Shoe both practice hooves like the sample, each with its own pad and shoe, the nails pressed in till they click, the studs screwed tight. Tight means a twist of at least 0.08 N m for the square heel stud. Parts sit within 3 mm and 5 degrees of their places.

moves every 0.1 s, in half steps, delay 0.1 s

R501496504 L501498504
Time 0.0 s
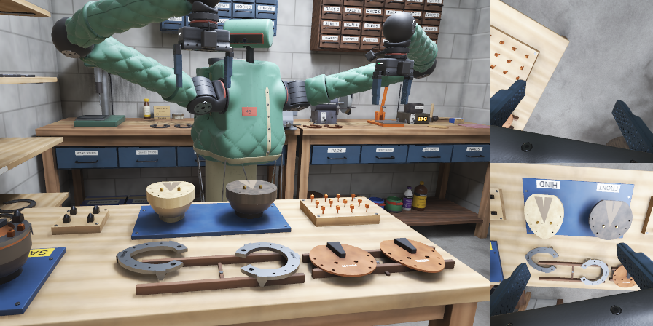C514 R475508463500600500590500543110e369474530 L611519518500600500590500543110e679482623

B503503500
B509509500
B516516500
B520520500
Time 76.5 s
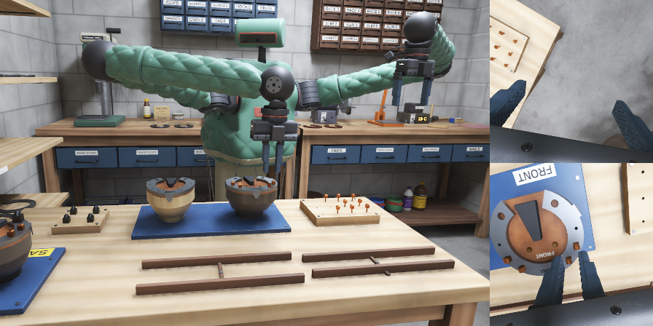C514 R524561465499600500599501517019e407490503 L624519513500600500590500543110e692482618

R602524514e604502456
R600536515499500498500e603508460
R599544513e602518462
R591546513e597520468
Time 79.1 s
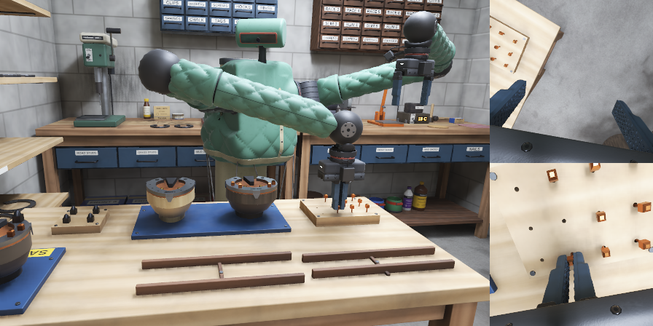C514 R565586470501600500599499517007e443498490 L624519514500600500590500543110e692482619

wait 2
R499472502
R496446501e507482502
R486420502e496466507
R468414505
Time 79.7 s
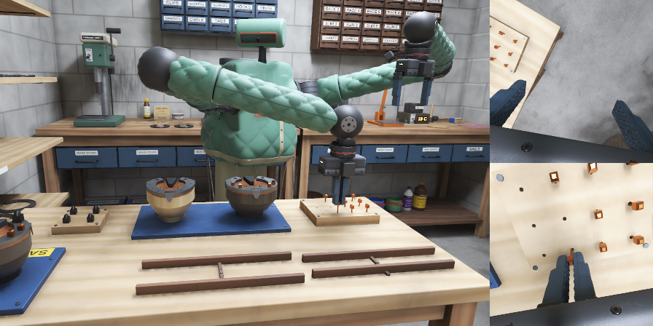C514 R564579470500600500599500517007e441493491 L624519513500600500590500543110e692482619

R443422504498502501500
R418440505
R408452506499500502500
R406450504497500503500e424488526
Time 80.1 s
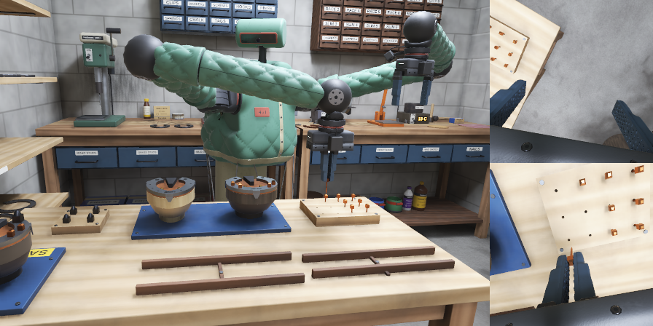C514 R551564471500600498599500516007e425488496 L624519514500600500590500543110e692482619

R408454506e425492528
R410456507498500501500e425498530
R417468507498500501500
R427484506
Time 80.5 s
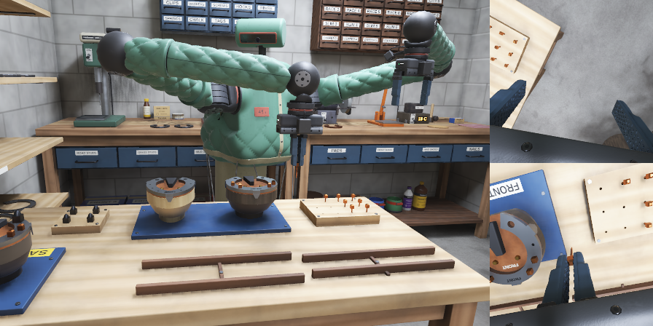C514 R531555472500600496599501516007e406487504 L624519514500600500590500543110e692482619

R445504505499500502500
R466518504
R484514502498500501500
hold
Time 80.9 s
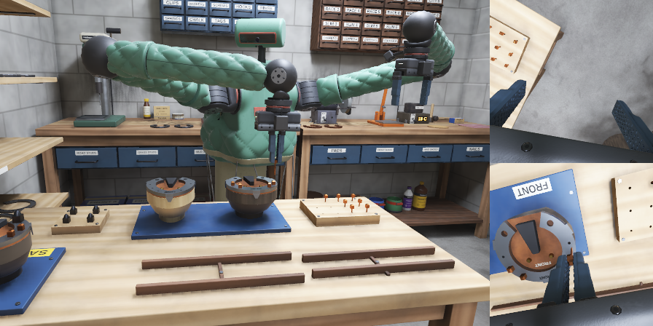C514 R520557472499600496599502516007e399490508 L624519513500600500590500543110e692482619

hold
hold
hold
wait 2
R503496503
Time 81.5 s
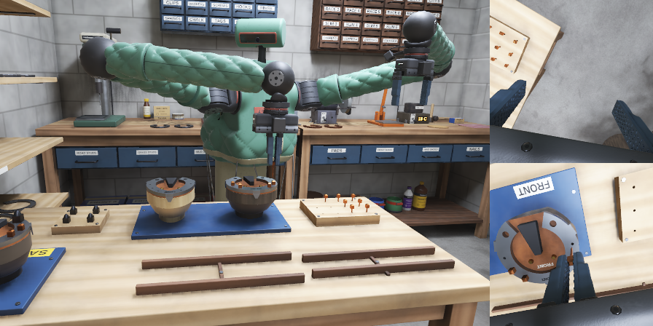C514 R520557472499600495599502516007e398490508 L624519513500600500590500543110e692482619

hold
hold
hold
R501504504
R503512503
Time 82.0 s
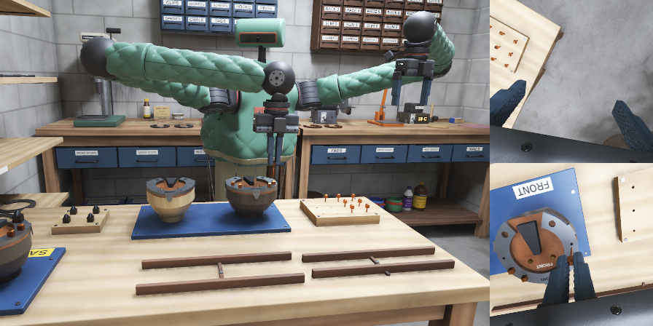C514 R520557472499600495599502516007e399490507 L624519513500600500590500543110e692482619

R502516501
R501516502499500498500
R501520502e510506493
R501526504
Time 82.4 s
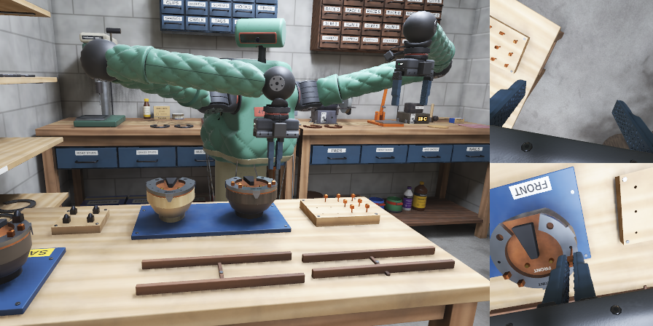C514 R520561472500600495599501516007e399492507 L624519513500600500590500543110e692482619

R501530504
R501530504
R501526504
R501524504
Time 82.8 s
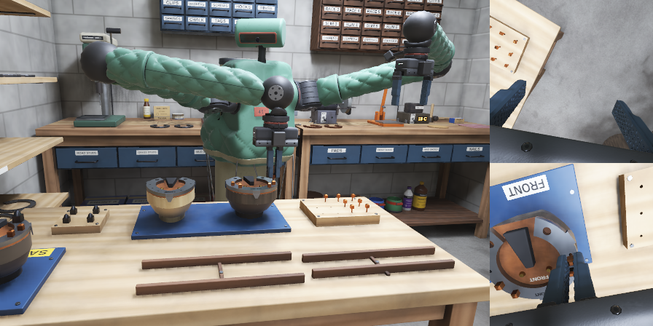C514 R520567472500600495599501516007e399494506 L624519514500600500590500543110e692482619

R501516504
hold
R501508504
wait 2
R501504504
R501498504500500500512
hold
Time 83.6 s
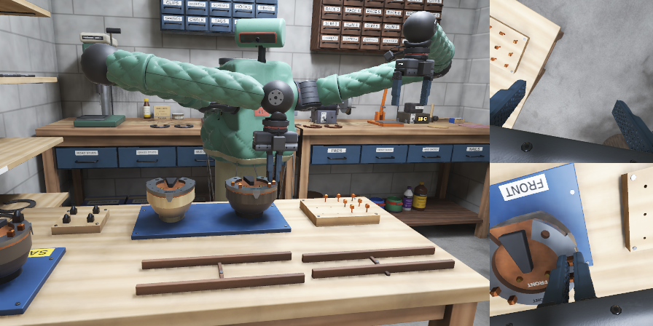C514 R520569472500600495599501516007e399494506 L624519513500600500590500543110e692482618

hold
hold
R501492504
R504470505
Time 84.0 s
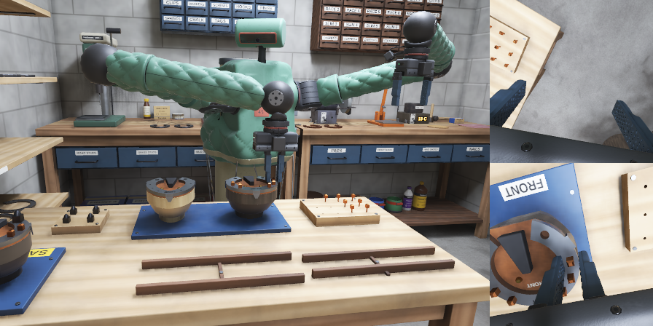C514 R521569473500600495599501516019e399494506 L624519513500600500590500543110e692482619

R510450507e519480494
R540456524502500501500e545472483
R572478540e574478468
R590510547502500501500e588492460
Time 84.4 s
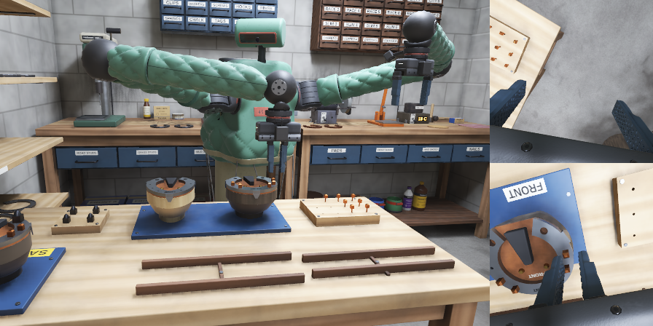C514 R526561476500600496599501516019e406489504 L624519514500600500590500543110e692482619

R590530547504500499500e593498461
R586540546
R582540545502500499500
R580544546504500499500
